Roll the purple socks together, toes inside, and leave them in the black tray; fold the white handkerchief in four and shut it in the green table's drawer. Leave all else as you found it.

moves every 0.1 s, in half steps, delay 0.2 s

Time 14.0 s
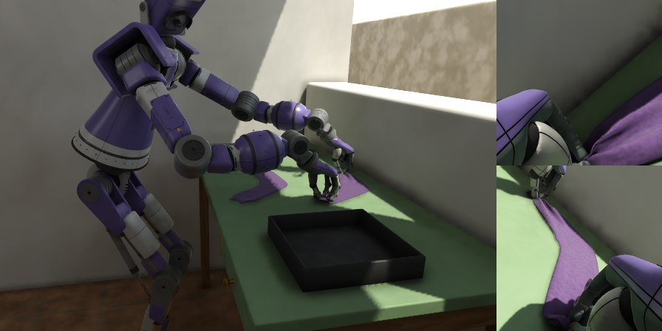C516 R558605532509600504588490546002t517543621i521558623m504562624r488561622e464564493 L591605604501600500400501494000t516461622i517446623m506456564r490458557e498547631

Ri499495499r500498500
R504502501t500505499
Rm500499500 Lt501488496i501512496
R502500500t500507498m500498500r500499500 L498506500
R502480500i500494498r500499500 L498486501t501487495i502512495
R502456500m500498500r500498500 L500462502i502512495
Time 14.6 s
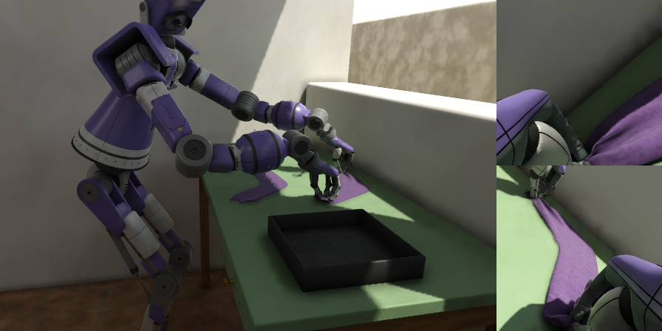C516 R559605532509600505588490546000t516543621i520557624m504558623r488557622e464564494 L591604604501600500400501494000t515462623i517446624m507455563r490457556e498547632

R502438499t501507497i500493498 L502442500
R500440500 L500438498
R500462500m500499500 L500460500
L500486500
R500500500t501508498i500493498m500499500r500499500
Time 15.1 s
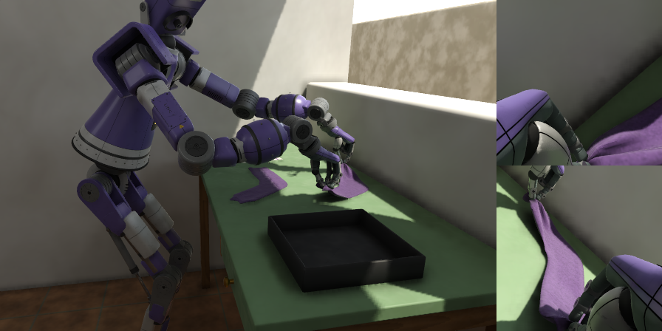C516 R559593532509599504588490546000t516543621i521557624m504556623r488555622e466561492 L591593604500600500400500494000t515462623i517447624m507455563r490457556e498546635

hold
Ri500492498m500499500
Rt501508497i499491497m500498500r500499500 L500500500
Rt501509497i499490497r500498500
R500502502m500498500
Rm500498499
Rt501510496i500490496m500497499r500499500
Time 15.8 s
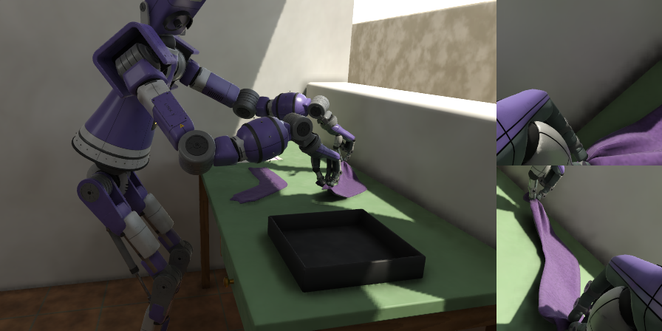C516 R559592532509600504588490546000t515544622i521557625m504555624r488553622e467560491 L591593604500600500400500494000t515462623i517447624m507455563r490457556e498545635

Ri500489496r500499500
hold
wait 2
R471472515500490502500 L462482513500494500500e482516547
R440444532497482503500 L423462526500488498500e462530583
R421424544497478505500 L397452538500486498500e450532597
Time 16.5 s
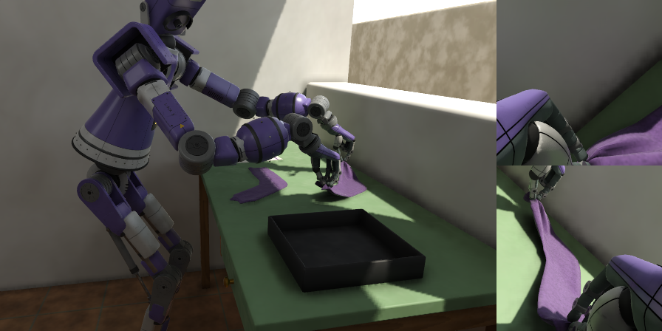C516 R559593532509600504588490546000t515544622i522557625m504554624r488551622e467561491 L591593604500600500400500494000t515462623i517447624m507455563r490457556e498545635

R420426545496478507500 L398450536500486498500
R424436540496478507500 L400452536500484500500
R421450535497478505500 L398450536500484500500
R421490519499484504500 L400452534500484500500
R419530502 L396454533500484500500
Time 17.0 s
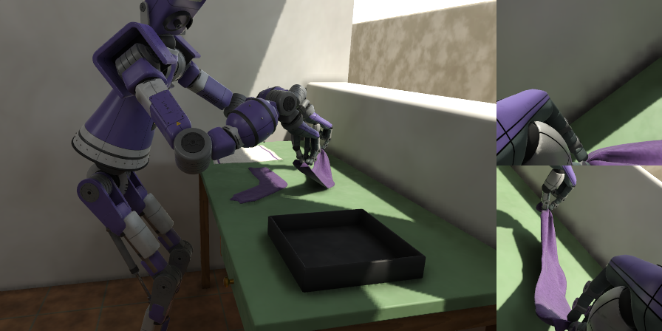C516 R542577542504600503579495561000t515544622i522557625m504554624r488551622e465558486 L569582612503600500402503482000t515462623i517447624m507455563r490457556e487552656

R420558490 L403476525502488500500e459502547
R421564486500500502500 L405502515502492500500e456506542
R423564484 L411536502
R428560483 L420558492500498502500
R430558484 L423566484
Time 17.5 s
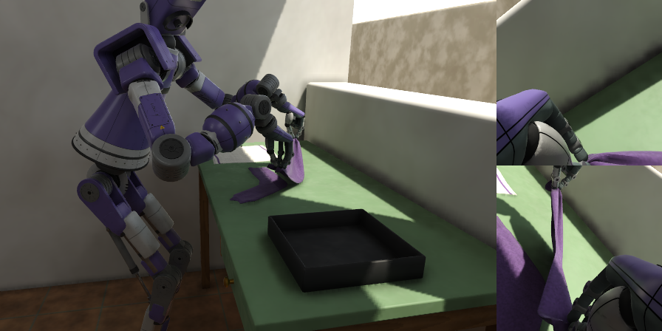C516 R521583542503600502575497566000t515544622i522557625m504554624r488551622e450561479 L544574619504600501404504471000t515462623i517447624m507455563r490457556e476554668

R431556486 L423566484
R445546490 L423562484
R459536491 L423562484e452520508
R471528493 L431558486e459514506
R477524494 L441554489
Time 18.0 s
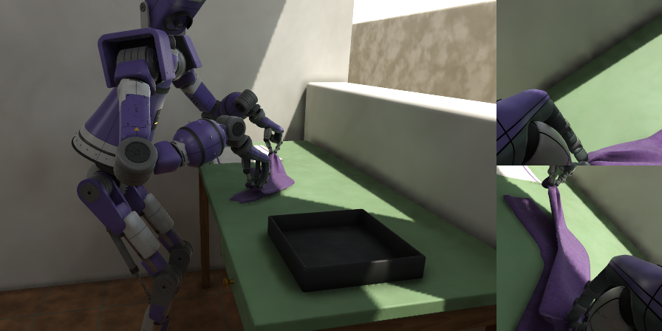C516 R504597539502600502575497566000t515544622i522557625m504554624r488551622e431561472 L524589616504600501405504470000t515462623i517447624m507455563r490457556e462560672

R486516497 L453548490500500502500i502512495
R494506499 L465542491
L481526495
L492512498
hold
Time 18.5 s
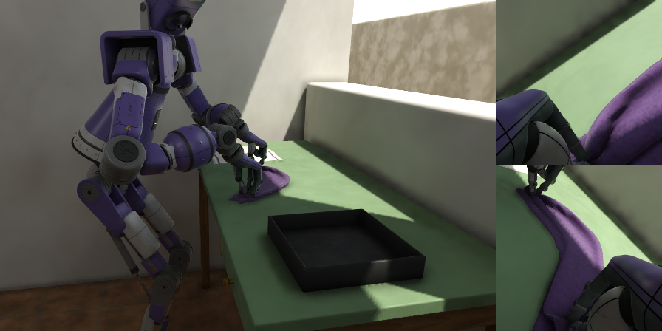C516 R499602538502600502575497566000t515544622i522557625m504554624r488551622e425560471 L510603613503600501405503470000t515462623i517447624m507455563r490457556e453564674

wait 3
Lt501487496i502511496
Rt501507497i499492497m500499500r500501500 Lt501489497i502510497
Rt500499500i499496499m500502501r500504500 Lt501490497i501509497
Rt500491502i499502500m500505501r500508500 Lt501493497i501506497m500500502r500500502
Rt500490502i499503500m500506501 Lt500499499i500500499m500503504r500501505
Rt500491502 Lt500504501i499494501m500501506r500502508
Rt500496501r500502500 Lt500506501i499493501m500500509r500501505
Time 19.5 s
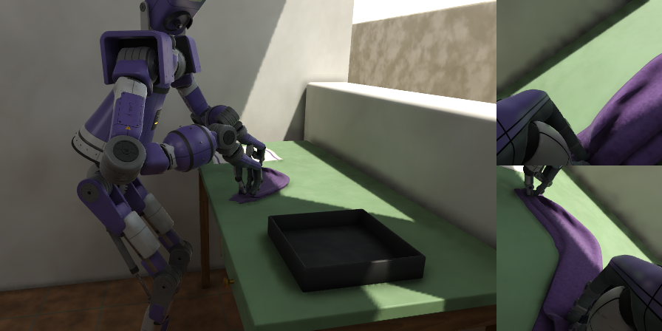C516 R499602538502600502575497566000t515542623i521556625m504556625r488555622e425560471 L509604612503600501405503470000t515462623i516446624m507455563r490457556e452565673

Rt500496500i500503500m500503500r500503500 Lt500510502i498489502r500501505
Rt500498500r500503500 Lt500511501i498490501
Lt500511501i499491501m500500502
Rt500499500i500502500m500501500r500502500 Lt500509501i499493501r500500501
Rt500497500i500503500m500503500r500503500 Lt500511501i499491501
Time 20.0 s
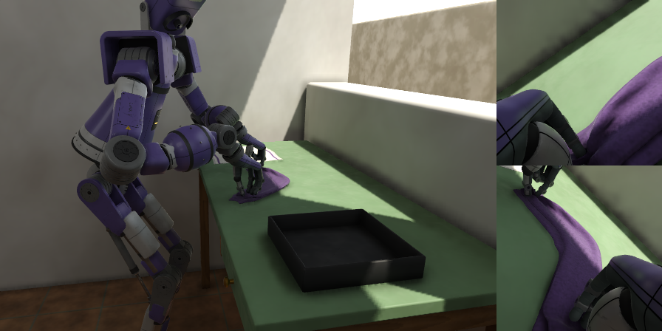C516 R499602538502600502575497566015t515532624i521562625m504562625r488562622e425560471 L509604612503600501405503470006t515468624i515437625m507456573r490460565e452565673

Lt500510501
Li499493500
R500498500t500499500i500501500m500501500r500501500 Lt500508501i500493500
R497472497t500494500i500506500m500506500r500506500 Lt500508501i500493500
R494438492502496499500t500498500i500501500m500501500r500501500 Lt500510500i500493500
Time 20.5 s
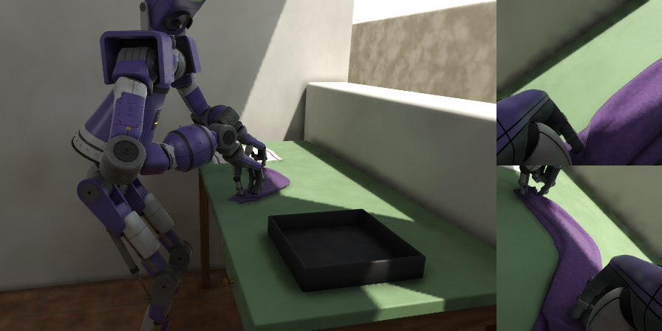C516 R499602538502600502575497566021t515529624i521565625m504565625r488565622e425560471 L509604612503600501405503470018t515476624i515429625m507456574r490460566e452565673

R485434480503490497500t500494500i500505500m500505500r500506500 Lt500511500i500494500
R474456466505482495500t500499500i500501500m500501500r500501500 L500502502i500497500
R465476458505478495500t500493500i500507500m500507500r500507500 L514474508500500502500t501498500i501502500
R467482459507478496500t500493500i500507500m500507500r500506500 L532438519499500506500t501488499i501511499m500500498r500500498
R478488472505486497500 L540430543499502504500t501479497i502517497m500500497r500500497
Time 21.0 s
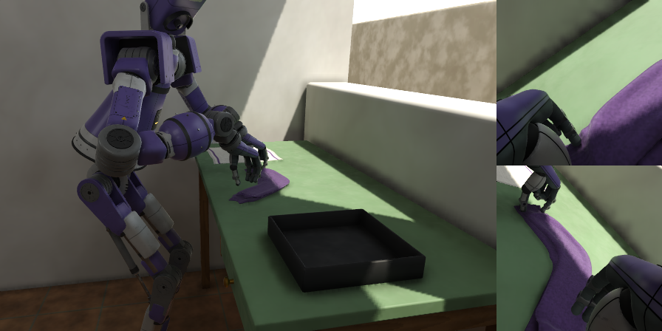C516 R495591533505600505569493572031t515524624i521570625m504570625r488571622e422546460 L509603612502600501405502470031t515485624i515421625m507456574r490460566e453564674

Rm500502500 L535446571500506502500t501482496i502516496m500500497r500500497e503434561
L527464589500506500500t499507501i499495501m500500502r500500502e482416578
R500500502500500500500 L525466597500508498500m499500502
L523470597500508498500
L523472597500508498500m500500501
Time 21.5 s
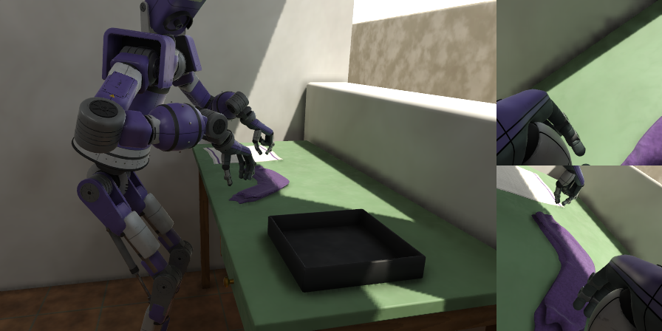C516 R491589528506600508562490577044t515517624i521576625m504576625r488577622e419537456 L517591625500600500404500473005t516467622i517437623m507457572r490460564e454552684

L525472597500506498500
L524470599500506498500
L523470595500506500500
L523470595500508500500
L525470597500508498500e489372501
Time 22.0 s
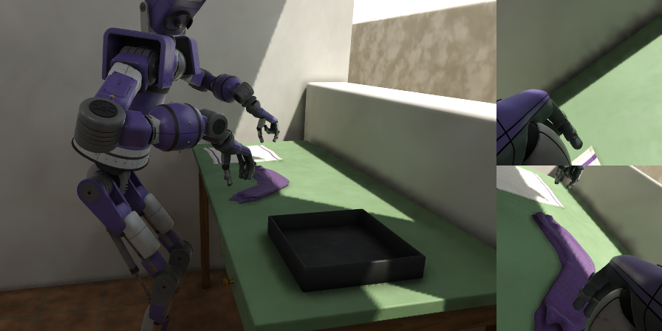C516 R491589528506600508562490578044t515517624i521576625m504576625r488577622e419537456 L523582653502600500402502480023t515480624i515427625m506457574r490459566e445515701

L524470599500508498500e489392493
L525470595500506498500e492418490
L523472595500506498500
L518478567500506498500
L509490531
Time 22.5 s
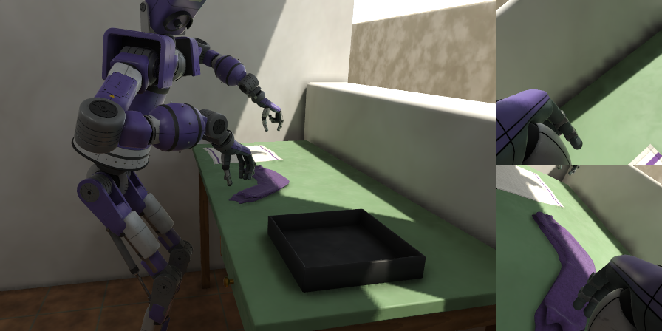C516 R491589528506600508562490577044t515517624i521576625m504576625r488577622e419537456 L528576675502600500401502486023t515480624i515427625m506457574r490459566e443493700

L501498504500500500500
hold
R502502500t500499500i500501500m500501500r500502500
R518524519505500497500t500496500i500504500m500504500r500504500
R538554543510500492500t500499500i500501500m500501500r500501500
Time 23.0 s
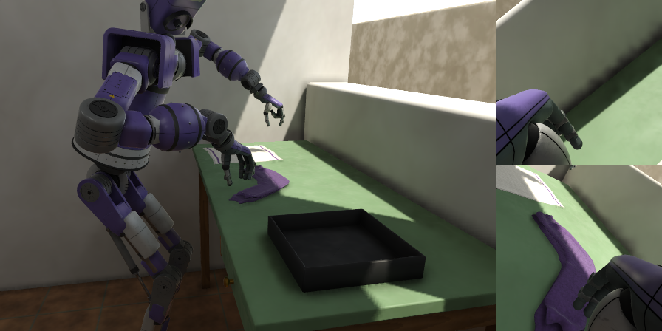C516 R491589528506600508562490577044t515517624i521576625m504576625r488577622e419537456 L531573684503600500401503488023t515480624i515427625m506457574r490459566e443486699

R536566544508500492500t500497500i500503500m500503500r500503500
R522560528503500495500
R508544510 L500500500
R501528502
hold
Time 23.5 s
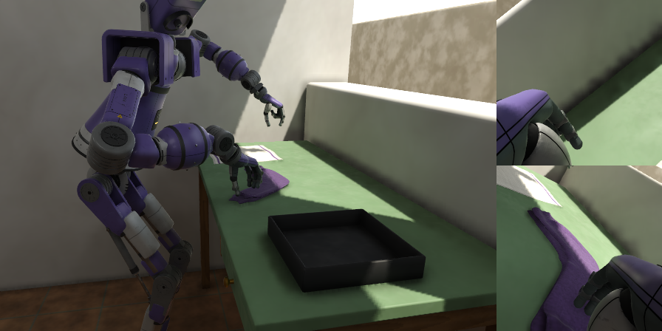C516 R498602536510599513562484577052t514514624i521580625m504580625r487581622e421553465 L531573684503600500401503488023t515480624i515427625m506457574r490459566e443487699

R498510500t501502500i500498500m500498500r500498500
Rt501504500m500499500r500494500
R502510500t501501500i500499500m500499500r500499500
Rt501501500i500499500r500496500
R503510503t501508500i500496500m500497500r500496500
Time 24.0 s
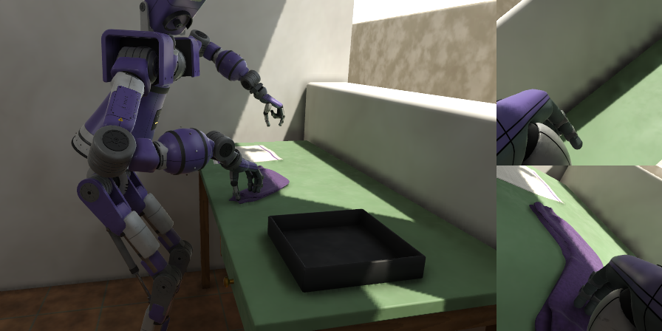C516 R498603536510599512562484577050t514514624i521579625m504579625r487579622e421554465 L531573684503600500401503488023t515480624i515427625m506457574r490459566e443487699

R501510502500500500500t500504500m500496500
R501510502t500505501i500495500m500495500r500496500
R501510504t500503501i500495500m500495500r500497500
R503510505501500502500i500495500m500495500r500496500
Rt501505500i500495500m500495500r500496500
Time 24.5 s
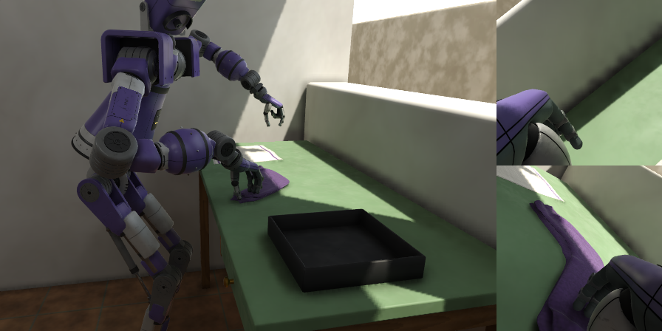C516 R498603536510599511562485577042t514517624i521574625m504575625r488573622e422555466 L531573684503600500401503488023t515480624i515427625m506457574r490459566e443487699

R503510503500500500500t501507500i500495500m500495500r500495500
R501510502500500500500t501505500i500495500m500495500r500496500
R501510502t501506500i500495500m500495500r500496500
R501510502t501505500i500495500m500495500r500496500
R501510504500500500500t501506500i500495500m500495500r500496500
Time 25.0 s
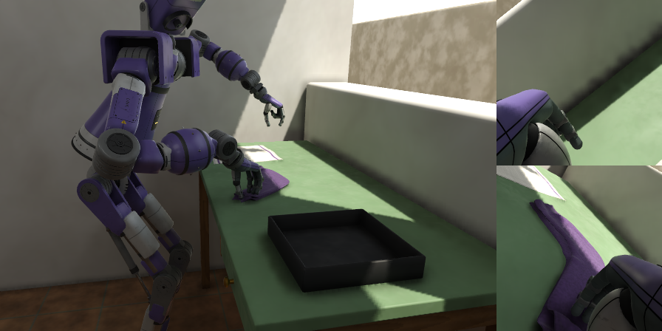C516 R499603537509599510562486577030t514522624i521567625m504567625r488567622e423556467 L531573684503600500401503488023t515480624i515427625m506457574r490459566e443487699

R501510504i500496500m500495500r500496500
R501510502t500505500i500496500m500495500r500496500
R501510502500500502500i500496500m500496500r500496500
R501510502t500504501i500495500m500495500r500495500
R501510502t501504501i500494500m500494500r500494500
